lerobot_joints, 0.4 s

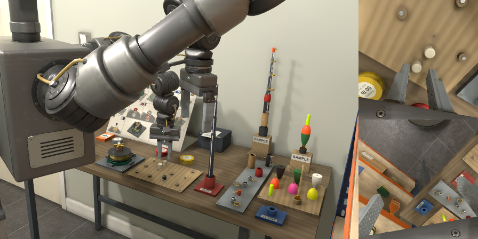R joints 142 43 -112 139 -72 36 -160, 356 -270 313, -1 0 -100, 26 97 0, 110. L joints 97 7 -118 90 -63 7 -144, 526 78 41, 0 0 -100, -69 73 0, 26. Torso joints 704. Camera -159 -835 561, 60 73 -31, 78 -62 4
{"right_j1.pos": 142.2, "right_j2.pos": 42.9, "right_j3.pos": -112.0, "right_j4.pos": 139.1, "right_j5.pos": -71.5, "right_j6.pos": 35.9, "right_j7.pos": -160.3, "right_grip.pos": 100, "left_j1.pos": 96.5, "left_j2.pos": 6.8, "left_j3.pos": -118.1, "left_j4.pos": 89.7, "left_j5.pos": -62.5, "left_j6.pos": 6.7, "left_j7.pos": -143.9, "left_grip.pos": 24, "t1.pos": 703.8}

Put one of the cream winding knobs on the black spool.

{"right_j1.pos": 142.2, "right_j2.pos": 43.0, "right_j3.pos": -112.0, "right_j4.pos": 139.1, "right_j5.pos": -71.5, "right_j6.pos": 35.9, "right_j7.pos": -160.3, "right_grip.pos": 100, "left_j1.pos": 94.1, "left_j2.pos": 5.9, "left_j3.pos": -119.3, "left_j4.pos": 87.3, "left_j5.pos": -61.0, "left_j6.pos": 5.4, "left_j7.pos": -145.5, "left_grip.pos": 24, "t1.pos": 703.9}
